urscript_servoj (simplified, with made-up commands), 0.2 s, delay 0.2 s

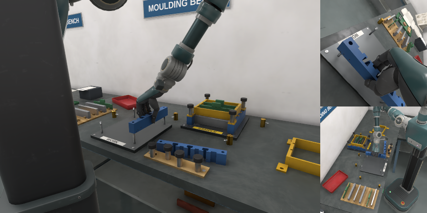R joints 31 105 -101 130 103 9 -62, 210 -314 75, 8 -7 -99, 69 72 0, 16, tips 18 26 124, 21 61 125, 5 54 125, -13 55 123, -27 54 109. Torso joints 791. Base. Camera -443 -66 347, 87 -40 -30, -43 -90 -3
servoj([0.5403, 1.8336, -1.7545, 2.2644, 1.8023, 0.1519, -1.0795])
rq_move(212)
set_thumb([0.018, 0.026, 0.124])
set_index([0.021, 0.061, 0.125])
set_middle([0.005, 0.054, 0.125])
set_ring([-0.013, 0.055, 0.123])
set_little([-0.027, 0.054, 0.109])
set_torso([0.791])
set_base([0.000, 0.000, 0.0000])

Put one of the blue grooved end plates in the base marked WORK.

servoj([0.4858, 1.7801, -1.7472, 2.2376, 1.8958, 0.2230, -1.1908])
rq_move(252)
set_thumb([0.019, 0.066, 0.106])
set_index([0.020, 0.042, 0.117])
set_middle([0.005, 0.034, 0.112])
set_ring([-0.013, 0.054, 0.122])
